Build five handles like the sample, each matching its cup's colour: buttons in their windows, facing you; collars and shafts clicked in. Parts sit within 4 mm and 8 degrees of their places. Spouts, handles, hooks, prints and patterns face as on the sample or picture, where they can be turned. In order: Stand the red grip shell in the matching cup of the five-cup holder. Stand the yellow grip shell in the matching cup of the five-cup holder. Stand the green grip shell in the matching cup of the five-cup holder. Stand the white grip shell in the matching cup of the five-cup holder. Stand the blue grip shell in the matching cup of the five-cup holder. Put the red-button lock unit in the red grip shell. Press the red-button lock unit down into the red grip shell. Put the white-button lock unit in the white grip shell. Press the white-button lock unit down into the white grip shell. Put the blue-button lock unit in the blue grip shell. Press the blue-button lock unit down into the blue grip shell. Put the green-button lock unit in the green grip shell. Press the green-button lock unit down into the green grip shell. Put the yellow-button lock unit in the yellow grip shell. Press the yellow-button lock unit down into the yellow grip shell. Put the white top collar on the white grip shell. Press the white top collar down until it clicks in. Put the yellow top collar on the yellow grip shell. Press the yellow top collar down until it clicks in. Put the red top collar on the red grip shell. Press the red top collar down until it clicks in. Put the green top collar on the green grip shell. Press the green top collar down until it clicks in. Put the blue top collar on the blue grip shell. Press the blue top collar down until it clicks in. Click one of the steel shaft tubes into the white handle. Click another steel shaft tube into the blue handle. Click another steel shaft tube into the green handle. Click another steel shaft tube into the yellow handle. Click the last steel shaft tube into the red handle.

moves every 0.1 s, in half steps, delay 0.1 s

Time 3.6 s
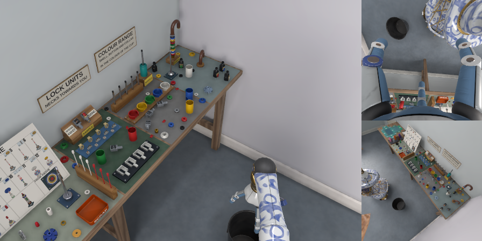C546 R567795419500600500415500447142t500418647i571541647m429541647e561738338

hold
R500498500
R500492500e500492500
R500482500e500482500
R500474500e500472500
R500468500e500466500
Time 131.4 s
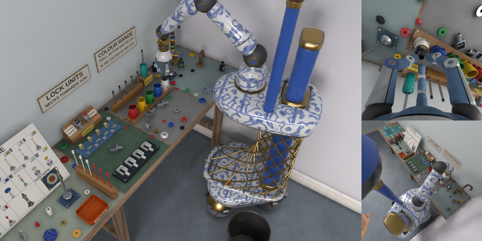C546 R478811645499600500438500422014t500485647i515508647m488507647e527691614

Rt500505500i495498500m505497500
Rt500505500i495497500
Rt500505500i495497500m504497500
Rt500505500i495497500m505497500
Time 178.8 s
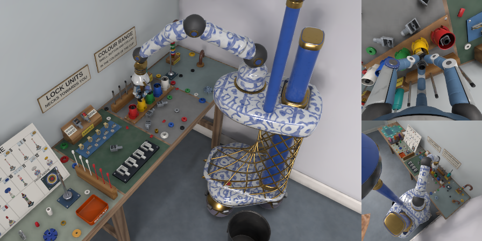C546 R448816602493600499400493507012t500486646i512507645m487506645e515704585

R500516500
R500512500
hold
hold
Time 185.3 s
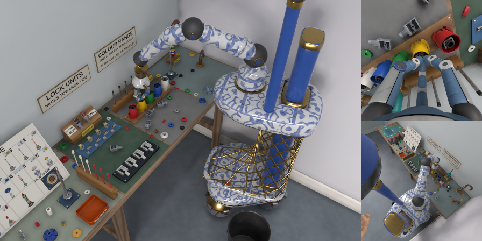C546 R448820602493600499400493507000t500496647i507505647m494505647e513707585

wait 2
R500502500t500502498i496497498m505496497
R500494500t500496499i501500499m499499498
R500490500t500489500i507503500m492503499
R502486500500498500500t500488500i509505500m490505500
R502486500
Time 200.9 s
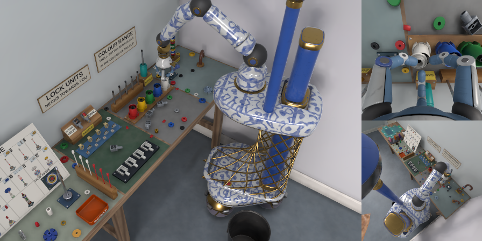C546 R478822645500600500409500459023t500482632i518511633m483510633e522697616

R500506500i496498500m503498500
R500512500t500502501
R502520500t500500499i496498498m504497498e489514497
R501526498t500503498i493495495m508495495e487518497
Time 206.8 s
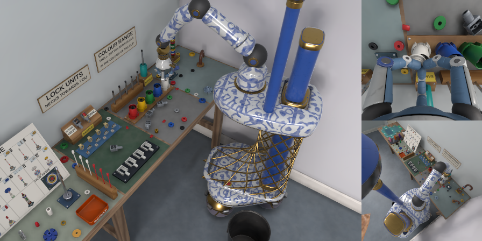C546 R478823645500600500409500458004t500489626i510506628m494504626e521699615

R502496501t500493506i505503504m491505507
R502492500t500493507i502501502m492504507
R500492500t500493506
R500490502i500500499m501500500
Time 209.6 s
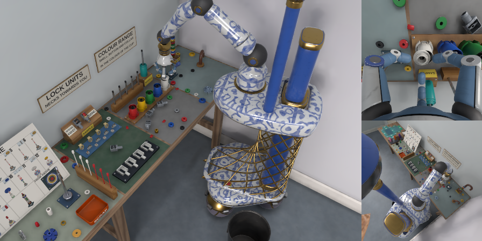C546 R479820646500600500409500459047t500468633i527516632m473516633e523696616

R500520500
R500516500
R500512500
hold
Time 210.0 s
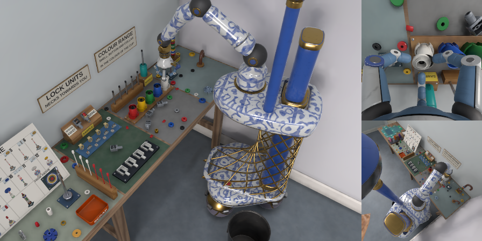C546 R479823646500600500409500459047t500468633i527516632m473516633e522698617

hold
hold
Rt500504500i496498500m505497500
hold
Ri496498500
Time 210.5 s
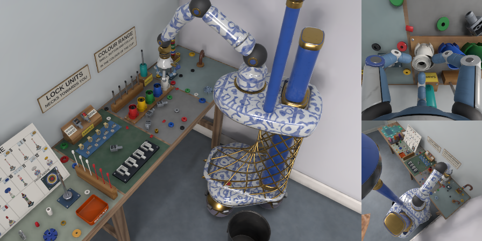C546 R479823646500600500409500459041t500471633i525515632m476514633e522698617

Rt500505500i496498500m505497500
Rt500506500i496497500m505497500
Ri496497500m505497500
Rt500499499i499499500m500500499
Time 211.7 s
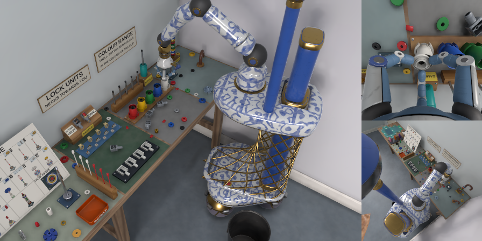C546 R479823646500600500409500458033t500474632i521512632m480512633e522698617

R492494494
R495496495
hold
Rt500503499i496498498
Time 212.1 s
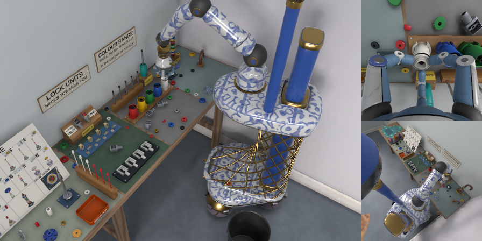C546 R478821645500600500409500458033t500474632i521512632m480512633e522697615

hold
hold
hold
R498500500503500503500
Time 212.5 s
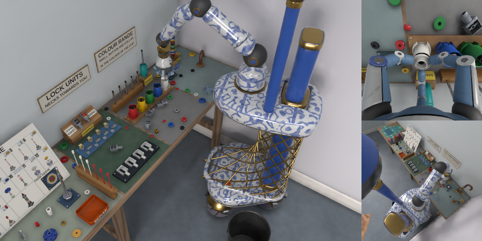C546 R478821645500600500409500458033t500474633i521512632m480512633e522697615

R498500500505500505500
R500502500
R500506500
R500508500
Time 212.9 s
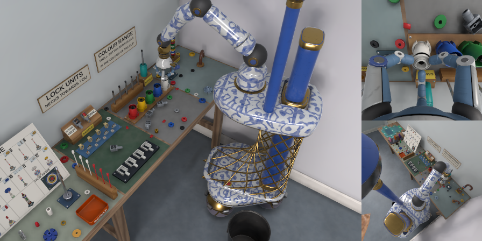C546 R478822645498600502409499458033t500474633i521512632m480512633e522697615

R500508500
R500506500
Rt500502499i497498499m503497498
Rm504497498
Rt500503499i496498498m504496498
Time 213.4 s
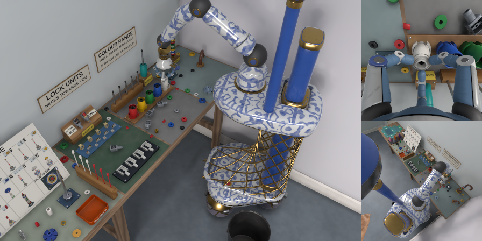C546 R478823645498600502409499458033t500474632i521512632m480511633e522698615

R500500500
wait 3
Rt500503499i497498499m504497498
Rt500501499i499499499m502499499
Rt500499500i501500500m499500500
Ri501501500m499501500
Rt500498500i502501500m498501500
Rt500497500i503502500m497502500
Rt500498500m496502500
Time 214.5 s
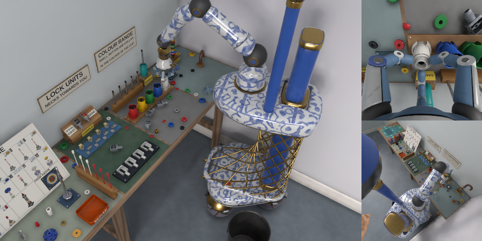C546 R478823645498600502409499458036t500473632i522513632m479512633e522698615

hold
Ri501501501
R500496500
R500494500
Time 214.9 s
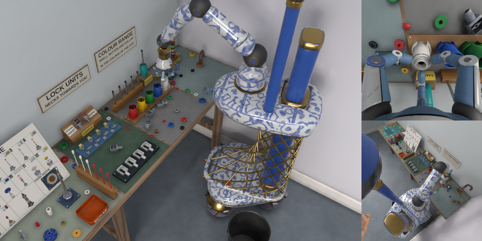C546 R478823645498600502409499458041t500471632i525514632m475514633e522698615

R500490500
R500486500
R500486500
R500488500
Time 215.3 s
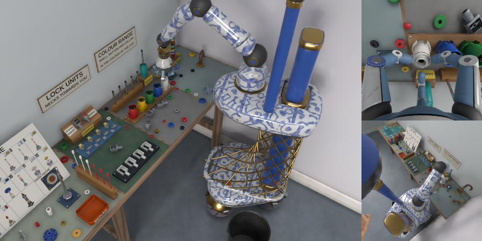C546 R477821645498600502409499458041t500471632i525514633m475514633e523696614

R500492500
hold
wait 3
Rt500505500i496498500m504498500
Rt500506500m505498500
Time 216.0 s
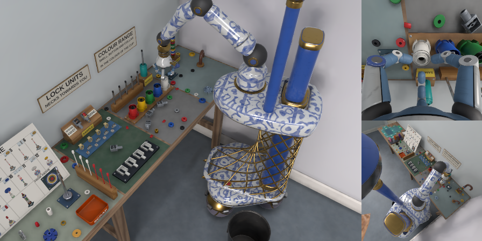C546 R477819645498600502409499458041t500471632i525514633m475514633e523695614

Ri495497500m505498500
Rt500503501i495497500m505497500
Ri496497500m505497500
Rt500503500i495497500m505497500
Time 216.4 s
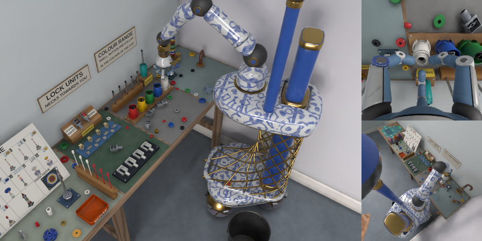C546 R477819645498600502409499458028t500477633i519511633m481511633e523695614

Rt500504500i495497500m505497500
Rt500504500i495498500m505497500
Rt500504500i495498500m505497500
Rt500505500i495497500m505497500
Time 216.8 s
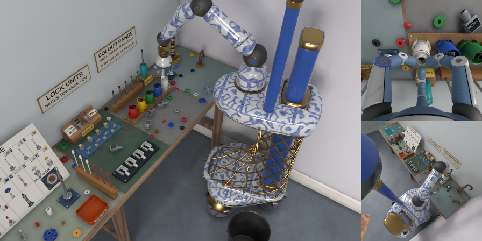C546 R477819645498600502409499458017t500482633i513508633m487508633e523695614

Rt500505500i495497500m505497500
Rt500505500i495497500m505497500
Rt500505499i495497499m505497499
Rt500505499i495497499m504497499
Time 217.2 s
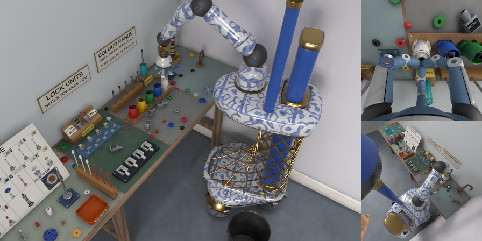C546 R477819645498600502409499458005t500487633i508505633m492505633e523695614

Rt500505499
Rt500505500m503499499
Rt500505500
Rt500502498i495497496m505498496
Rt500502497i494496496m506497496
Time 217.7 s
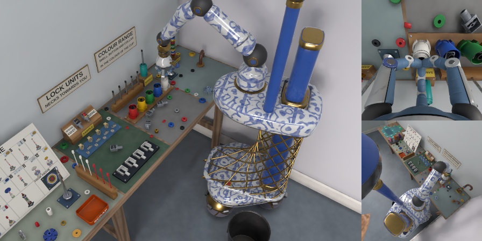C546 R477819645498600502409499458000t500492633i506503634m493503634e523695614

hold
Rt500503498
hold
R502502500
R504508499
R502514500
R500516500
R500516500
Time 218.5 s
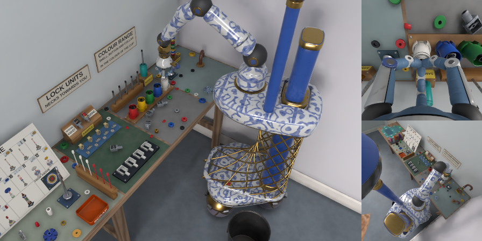C546 R478821645498600502409499458000t500492633i506503633m494503634e523696615

R500522500
R500526500
R502528500
R502528501
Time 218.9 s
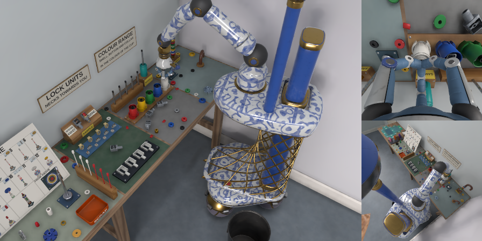C546 R478822645497600502409499458000t500492631i506502631m494502632e522697615

hold
hold
R502510500t500501501i496499500m504499500
R502494500t500493502i505504501m495504501
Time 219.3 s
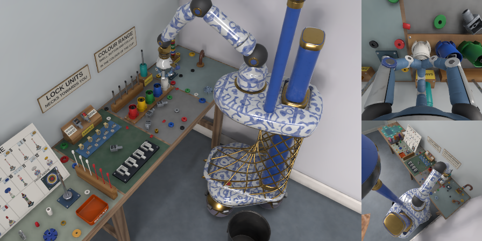C546 R478822645497600502409498458000t500492631i506503631m494503632e522697615

R500488500t500483502i516510501m484510501
R504480501t500482501i519511500m482511500
R525472508500504500500t500483500i517510500m484510500
R547468517500508500500
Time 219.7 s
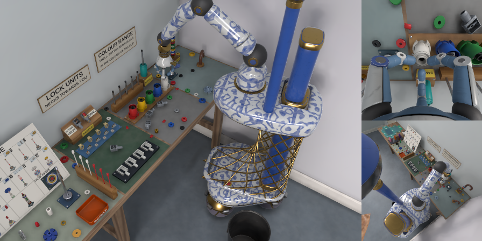C546 R479819645498600502409499458032t500475633i520512633m479512633e524695614

R572472526500514500500
R588482530500516498500t500499500i502501500m498501500
R593490537498518499500
R593494544498518499500
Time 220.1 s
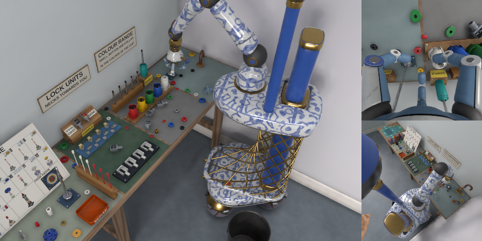C546 R498814652498600502405499469047t500468633i527516632m473516633e535686618

R589498553500520498500
R581498563500520498500
R569500574500522498500
R555500583500522498500
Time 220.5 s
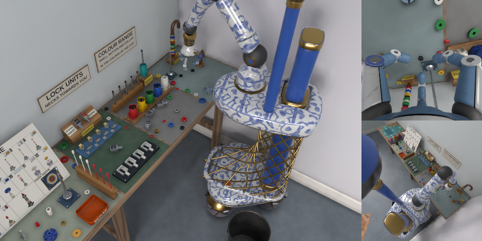C546 R515813665499600501401499485047t500468633i528516632m473516633e543683626

R539500593500522498500e504520542
R524500599500520500500e498530544
R510500602500518500500
R502500602500518500500
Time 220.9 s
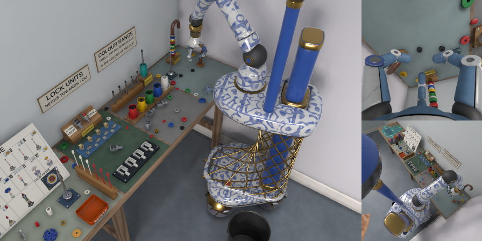C546 R521813686499600501400499500047t500468633i528516632m473516633e543689636

R494502602500518500500
R491508601500516500500
R489516599502514500500
R490524597502514500500
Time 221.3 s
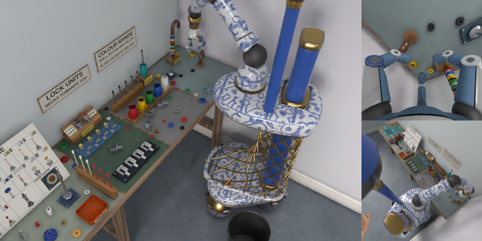C546 R520814705500600500401500511047t500468633i528516632m473516633e542698645

R491538593500514502500
R491552582500512502500
R492564562502510501500
R493568541
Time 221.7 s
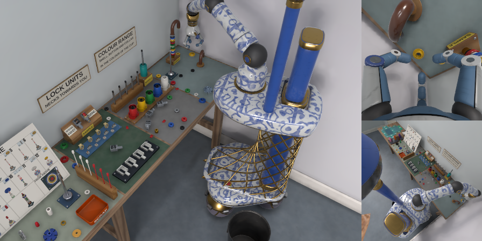C546 R518825726500600499402501521047t500468633i528516632m473516633e541722660

R497560521502502501500
R498544509
R499526502
R500512500
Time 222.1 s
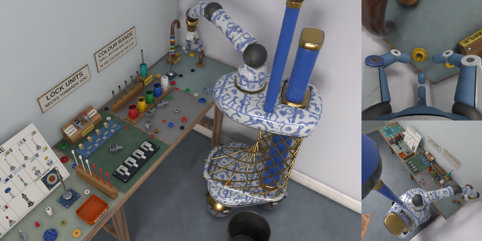C546 R518835729500600500403500522047t500468633i528516632m473516633e542731662

R500504500
hold
R500500500
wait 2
R502506501
R507514502
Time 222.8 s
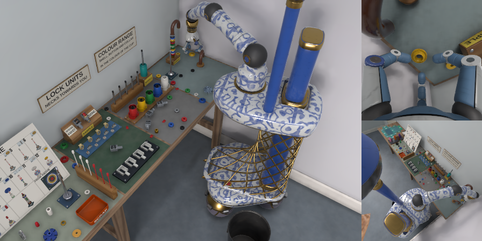C546 R518836729500600500403500522047t500468633i528516632m473516633e542732663

R507522502
R505524503
R502526501
R500522500
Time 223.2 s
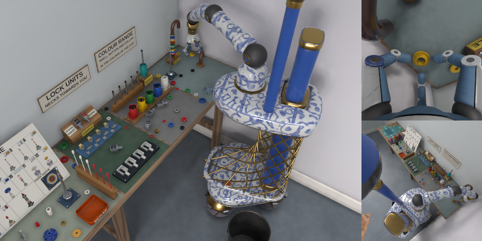C546 R519841729500600500403500522047t500468633i528516632m473516633e543736664

R500516498
R500510498
R500506500
hold
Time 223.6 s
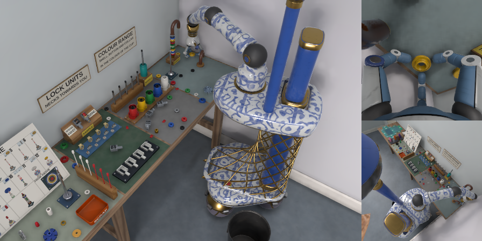C546 R519844729500600500403500522047t500468633i528516632m473516633e542738664

hold
R500502500
Rm499500500
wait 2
Rt500504500i496497500m504498500
hold
Ri496498500m504498500
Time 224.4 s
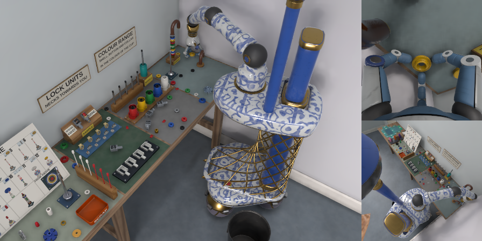C546 R519844729500600500403500522043t500470632i526515632m474515632e542738664

Rt500505500i496498500m504498500
Rt500505500i496498500m504498500
Ri496498500m504498500
Rt500500499i499499499m501499499
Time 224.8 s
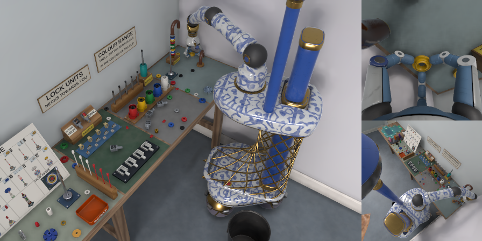C546 R519844729500600500403500522035t500475633i522513633m478513633e543738664

Rt500501498i496498497m504497497
R500500500
R500494500t500502499i496498498m504498498
R500480500i497498499
R500460498
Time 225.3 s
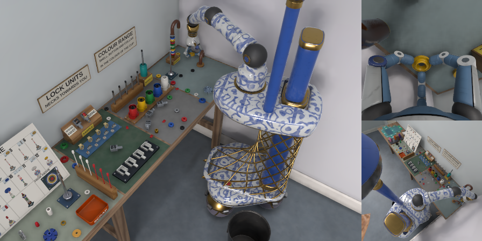C546 R519843729500600500403500522034t500474632i522512631m478512632e543736664

R500438490
R499420480500498500500m503498499
R496414460500496498500e487412464
R494420440500492498500e486406450
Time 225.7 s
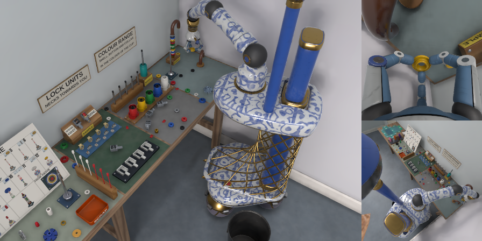C546 R519831727499600501402499522034t500474632i522512632m479512632e542726661

R491434420500490500500e488406443
R490452408498490500500
R488466400498488499500
R485480395498488499500
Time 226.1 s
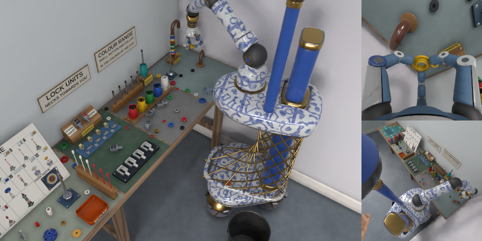C546 R517816708499600501401499514034t500474632i522512632m478512632e540701646

R481490394498488499500
R479496394498486499500
R475498395500486498500
R471500396500486498500
